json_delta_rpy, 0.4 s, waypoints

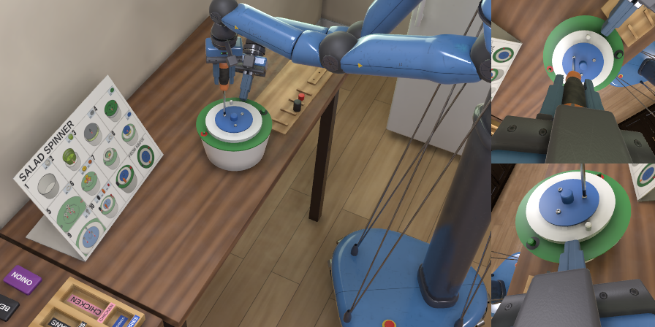R 558 -257 132, 27 78 -57, 95 -32 1, 0. L 618 -173 276, 2 -2 -100, -100 0 -2, 30. Base. Camera 651 1219 1458, -5 -67 -74, -100 6 0

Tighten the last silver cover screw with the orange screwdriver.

{"right": {"position": {"x": 0.2, "y": 0.9, "z": -6.0}, "rotation": {"roll": -0.3, "pitch": 0.5, "yaw": 0.0}}, "left": {"position": {"x": 0.0, "y": 0.0, "z": -4.0}, "rotation": {"roll": 1.4, "pitch": -0.3, "yaw": -54.0}, "grip": 0.00}, "base": {"forward": -0.1, "left": 0.1, "turn_left": 0.0}}
